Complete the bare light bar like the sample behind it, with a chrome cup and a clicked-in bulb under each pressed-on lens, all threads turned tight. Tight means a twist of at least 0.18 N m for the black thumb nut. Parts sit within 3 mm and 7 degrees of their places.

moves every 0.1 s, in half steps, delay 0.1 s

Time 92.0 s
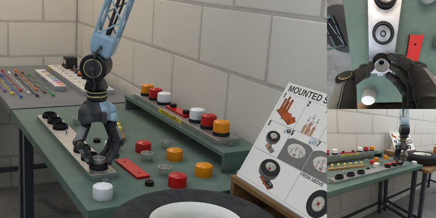C513 R457630641504600503590495543035t500471676i530523677m500529679r470523677e481449629

Rt500502499m500496499
Rt500501500i500501500m500498500r500501500
R500500500500502500500t500499500m500500499
hold
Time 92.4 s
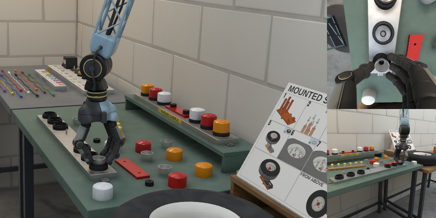C513 R457630641504600503590495543037t500470676i530524678m500530679r470524678e481449629

R500500500500502500500t500499500i500501500m500501500r500501500
R500500500500504500500t500499500i500502500m500501500r500502500
R500498500t500497500i500504500m500503500r500504500
R498490499t500493500i500509500m500506500r500509500
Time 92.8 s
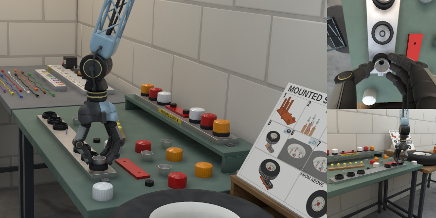C513 R457630641504600503591495540040t500469676i530526678m500532679r470526678e481449629

R500480500t500491500i500511501m500508500r500511501
R506468500500498500500t500493500m500505500
R518458502500492500500m500502499
R544462505500484500500
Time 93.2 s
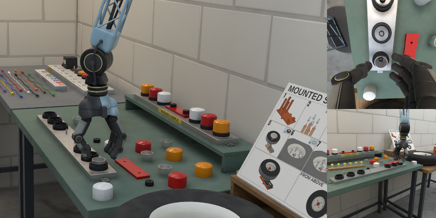C513 R458623641504600503590495543054t500461676i530536678m500538678r470536678e480442630

R573474508499478502500
R593486510497474501500i500501500r500501500
R601492511497474501500
R602496509500472500500
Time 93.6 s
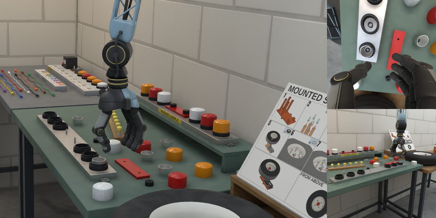C513 R474620643503600503582496557054t500460676i530537678m500538678r470537678e478436635

R600498508500472500500
R594500506498474499500
R586502508498478499500
R573504508500484500500
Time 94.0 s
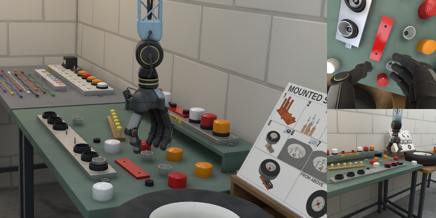C513 R495619645502600502569497572054t500460676i530537678m500538678r470537678e478435638

R561506505500490500500
R543514503501494498500
R526520504
R512518502
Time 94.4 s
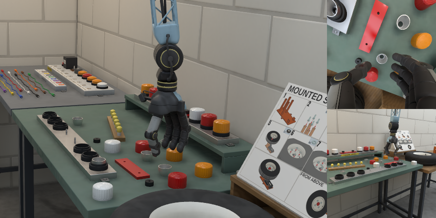C513 R508622646502600503564497577054t500460676i530537678m500538678r470537678e479441638

R504514501
R500508500
hold
hold
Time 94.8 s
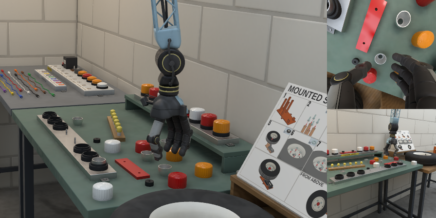C513 R508624646502600503564497577054t500460676i530537678m500538678r470537678e479443638

hold
hold
R498508499
R496520499
R496532499
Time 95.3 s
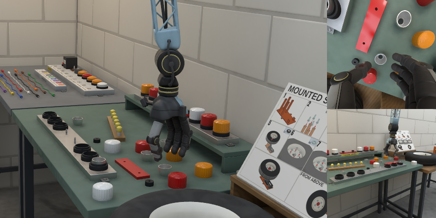C513 R508626646502600503564496577054t500460676i530537678m500538678r470537678e480444638

R496540501
R497540501
R498532499
R500522500
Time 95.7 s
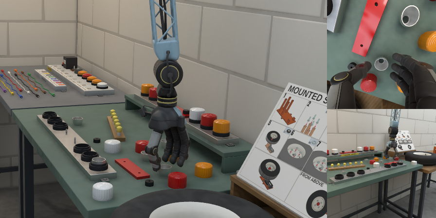C513 R507634646502600503564497577054t500460676i530537678m500538678r470537678e481453638

R500512500
R498506499
hold
R500500500
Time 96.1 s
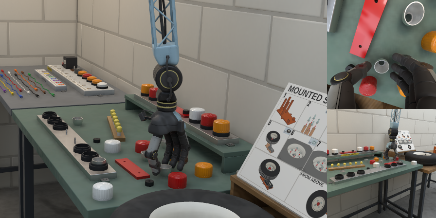C513 R507636646502600503564497577054t500460676i530537678m500538678r470537678e481454638

hold
Rt500502500i500497500m500499501r500497500
Rt500506500i500494500m500495501r500494500
Rt500509500m500492501
R500498500500502500500t500506500i500494500m500494500r500494500
R500500500500504500500t500506500i500494500m500494500r500494500
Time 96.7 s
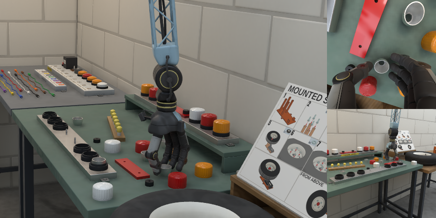C513 R507636646502600503564496577044t500466676i530532678m500533679r470532678e481455638

R500500500t500502499i500498499m500498499r500498499
R500500500500502500500t500506498i500497499m500496499r500497499
R500500500500502500500t500510497i500496498m500494498r500496498
R500498500500504500500t500512497i500495499m500492498r500495499
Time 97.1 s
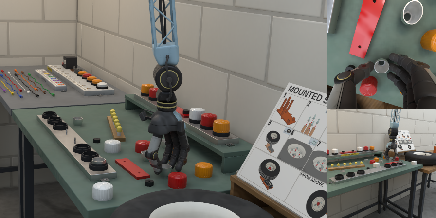C513 R507636646502600503566496575038t500469675i530528678m500530678r470528678e481454638

R500490500
R498478499i500497500m500490498r500497500
R494460500500504500500i500497500m500488498r500497500
R489446503500508500500m500487497
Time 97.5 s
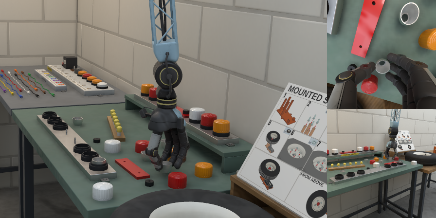C513 R507633646502600503567496574036t500473675i530523677m500532679r470523677e481452638

R472434510500512500500
R449432516499516502500t500506499m500489498
R425442519499518502500t500504499i500501500m500490498r500501500
R409458524500518500500t500503499i500502500m500491498r500502500
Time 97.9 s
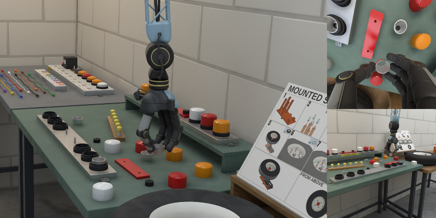C513 R499619648503600503574496567036t500473675i530521677m500532679r470521677e478438641

R402474526500518500500t500502500i500503501m500492498r500503501
R399488527499518502500t500502500
R397496527499518502500m500490498
R395500526499516502500t500504499m500491498e497504522
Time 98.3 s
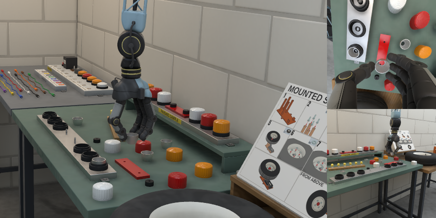C513 R474614654503600502584496554036t500471676i530524678m500531679r470524678e475429649

R402502526499516502500m500493499e500510513
R411504523499514502500t500504499m500494499e501516511
R423504520499512502500t500503499i500501500r500501500e502516515
R434506517502508501500t500502499e502520513
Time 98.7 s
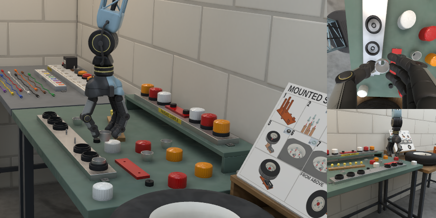C513 R457614658503600501589497546036t500471676i530524678m500531679r470524678e475431651

R454514513502504501500i500502500m500495498r500502500e504528508
R472524508i500501500r500501500e507532504
R489522503t500505499i500499500m500493498r500499500e506526502
R497518501t500509498i500497499m500492498r500497499e504520499
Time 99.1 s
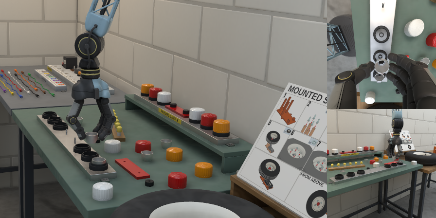C513 R448618661503600502590497543037t500470676i530525678m500530678r470525678e476437654

Rt500512497i500495499m500490498r500496499e503510499
hold
Rt500509498i500498500m500490498
Rt500505498i500501500m500491498r500501500
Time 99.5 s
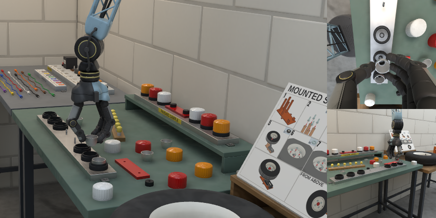C513 R448620661502600502590497543035t500473676i530521677m500531679r470522677e476439654

Rt500503499i500503501m500492498
Rt500502500r500502501
Rt500501500i500503501r500502501
Rm500493499r500502501
R501502498i500502500m500494499r500502500
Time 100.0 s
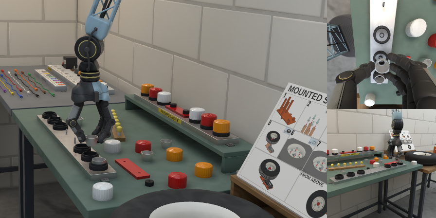C513 R448620661502600502590497543037t500471676i530524678m500531679r470524678e476439654

R499508497501500498500t500502499m500495499
R495516496501500496500
R495526496502500494500
R495536494502500494500t500504499i500499500m500493498r500499500
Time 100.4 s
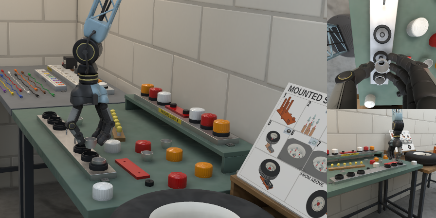C513 R447622660504600502590495543037t500470676i530525678m500530679r470525678e477442653

R497534497t500507498i500498500m500492498r500498500
R498528499501500498500t500509498i500497500m500491498r500497500
R500518500i500498499m500492498
R500512500t500507498
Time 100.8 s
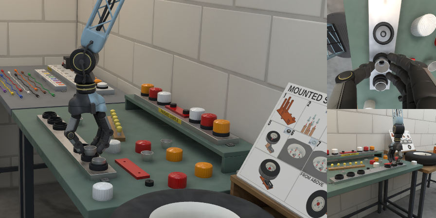C513 R447629660507600503590493543036t500471676i530523678m500530679r470524678e479450651

Rt500504499i500501500m500493498r500501500
Rt500503499
Rt500502500i500502501m500494499
Rr500502501
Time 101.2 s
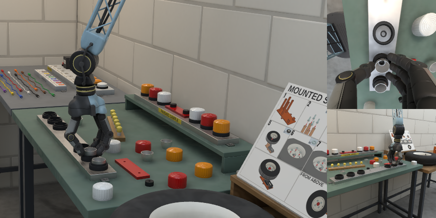C513 R447630660507600503590493543036t500471676i530524677m500531679r470524678e479452651

Rt500501499m500496499r500501500
Rt500501500m500499500
R498500499500502500500i500500499m500501500r500499500
R498500499500504500500t500500499r500500499
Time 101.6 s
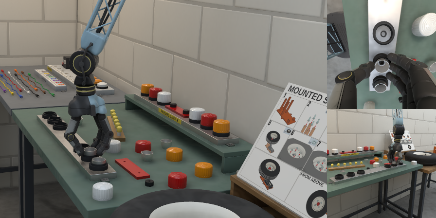C513 R447630660507600503590493543038t500470676i530524678m500531679r470525678e479452651

R500500500t500499500i500501500m500501500r500501500
R500500500500502500500m500501500r500502500
R500498500500502500500t500496500i500504500m500503499r500504500
R500490500500502500500t500493499i500508500m500506499r500509500
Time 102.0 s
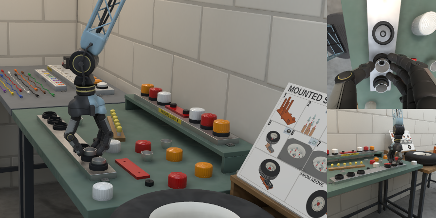C513 R447630660507600503591493541041t500469676i530525677m500533679r470526678e479452651

R502478501t500491499i500511500m500508499r500511500
R506462500t500493500i500510501m500505500
R515452498500502500500m500501500
R542454492499504502500
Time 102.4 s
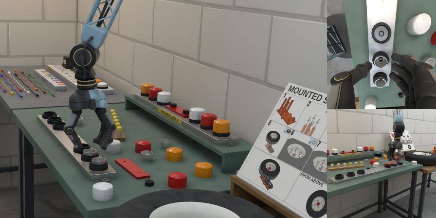C513 R448622660507600503591493540055t500461676i530536678m500539678r470536678e478443650

R573462487499506502500m500498500
R595474486
R603484484500504500500
R605492485500506500500
